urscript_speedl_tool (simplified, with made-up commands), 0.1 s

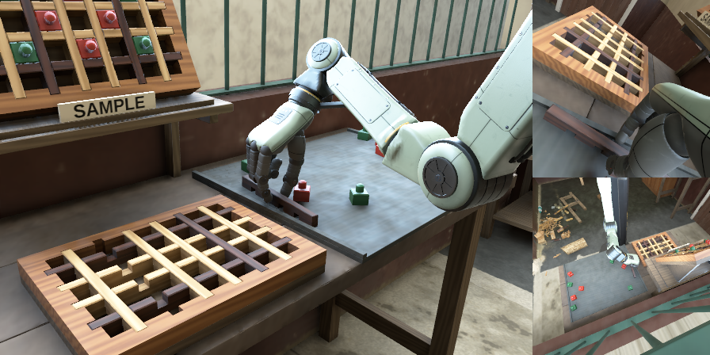R 30 356 816, 0 100 0, -84 0 -54, 9, tips 19 37 149, 21 78 150, 8 52 89, -14 48 80. Base. Camera 393, 1 37 93, 100 -3 0

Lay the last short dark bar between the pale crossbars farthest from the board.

speedl(in_tool([0.000, 0.000, 0.000, 0.00, 0.00, 0.00]), a=5)
rq_move(250)
set_thumb([0.000, 0.009, 0.000])
set_index([0.011, -0.011, -0.001])
set_middle([0.000, 0.000, 0.000])
set_ring([0.000, 0.000, 0.000])
set_base([0.000, 0.000, 0.00])
